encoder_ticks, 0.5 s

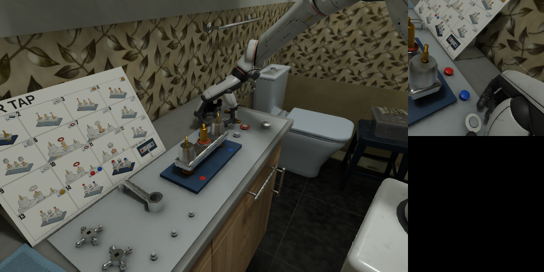R joints 20 41 85 33 60 -104, 707 -76 23, -9 11 -99, 76 65 1, 32, tips 22 30 158, 23 103 160, 9 62 106, -14 57 94, -30 55 85. Torso joints 520. Base. Camera 192 515 453, 60 -61 -52, -72 -69 -2
2272,2517,3016,2421,2725,859,32,22,30,158,23,103,160,9,62,106,-14,57,94,-30,55,85,520,0,0,2048

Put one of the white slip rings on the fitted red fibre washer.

2271,2516,3023,2432,2713,854,28,23,34,154,23,100,156,9,62,106,-14,58,93,-30,55,85,520,0,0,2048
